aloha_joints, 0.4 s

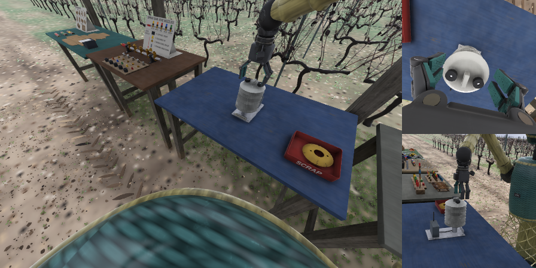R joints 140 3 36 85 -27 -65 54, 781 46 241, 0 0 -100, 25 97 0, 99. Torso joints 512. Base. Camera 121 30 557, 60 26 -76, 40 -92 0
[2.451, 0.054, 0.630, 1.480, -0.470, -1.138, 0.951, 0.88, 0.512, 0.000, 0.000, 0.000]

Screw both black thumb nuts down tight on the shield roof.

[2.405, 0.130, 0.725, 1.470, -0.592, -1.198, 0.579, 0.30, 0.513, 0.000, 0.000, 0.000]
